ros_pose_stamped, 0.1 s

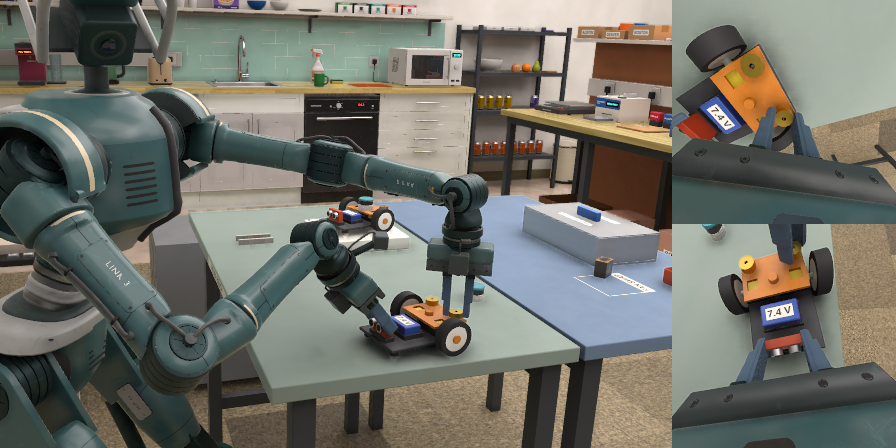R 492 81 53, 48 42 -77, 65 -76 -1, 45. L 618 139 66, 0 0 -100, 100 -2 0, 24. Base. Camera 640 -1035 535, -20 94 -27, 98 21 3
right_pose: {position: {x: 0.4923, y: 0.0808, z: 0.0531}, orientation: {x: -0.883, y: -0.326, z: -0.315, w: 0.123}}
right_gripper: {position: 0.0450}
left_pose: {position: {x: 0.6176, y: 0.1393, z: 0.0659}, orientation: {x: 0.715, y: 0.699, z: 0.002, w: 0.000}}
left_gripper: {position: 0.0236}
base: {forward: 0.0000, left: 0.0000, turn_left: 0.000}

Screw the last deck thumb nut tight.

right_pose: {position: {x: 0.4923, y: 0.0809, z: 0.0530}, orientation: {x: -0.883, y: -0.326, z: -0.315, w: 0.123}}
right_gripper: {position: 0.0412}
left_pose: {position: {x: 0.6172, y: 0.1390, z: 0.0648}, orientation: {x: 0.863, y: 0.506, z: 0.001, w: 0.001}}
left_gripper: {position: 0.0187}
